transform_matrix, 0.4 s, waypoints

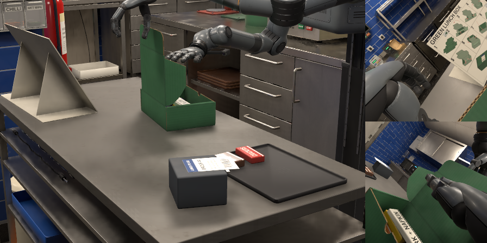R 547 -62 957, 41 43 -80, 54 59 60, 28, tips 58 103 74, 33 142 97, 6 153 101, -22 144 97. L 739 -4 1126, 11 -2 -99, -97 22 -11, 60, tips 17 -9 124, 27 -85 125, 6 -85 125, -16 -85 121. Base. Camera 1139 1725 1404, -29 -91 -30, -95 31 -1
right matrix: -0.731 0.542 0.414 0.547 0.682 0.593 0.428 -0.062 -0.014 0.596 -0.803 0.957; gripper: 0.028; thumb: 0.058 0.103 0.074; index: 0.033 0.142 0.097; middle: 0.006 0.153 0.101; ring: -0.022 0.144 0.097
left matrix: -0.217 -0.970 0.108 0.739 -0.976 0.217 -0.015 -0.004 -0.009 -0.108 -0.994 1.126; gripper: 0.060; thumb: 0.017 -0.009 0.124; index: 0.027 -0.085 0.125; middle: 0.006 -0.085 0.125; ring: -0.016 -0.085 0.121
base: 0.000 0.000 0.000

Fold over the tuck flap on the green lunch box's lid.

right matrix: -0.557 0.596 0.579 0.595 0.830 0.404 0.383 -0.038 -0.006 0.694 -0.720 0.963; gripper: 0.027; thumb: 0.058 0.104 0.074; ring: -0.022 0.143 0.098
left matrix: -0.208 -0.972 0.108 0.729 -0.978 0.208 -0.014 -0.010 -0.009 -0.108 -0.994 1.125
base: 0.000 0.000 0.001
